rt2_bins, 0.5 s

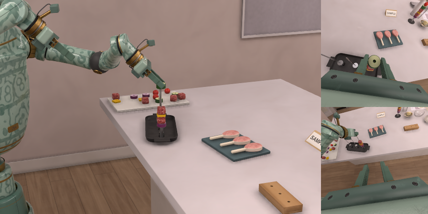R 525 -125 391, 48 52 -70, 74 -68 1, 34. L 675 240 221, 63 31 -71, 44 -90 0, 34. Base. Camera 1447 -1416 734, -40 86 -32, 91 42 -1

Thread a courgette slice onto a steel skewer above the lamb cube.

0 128 128 128 128 128 128 176 129 129 82 128 128 128 179 128 128 128
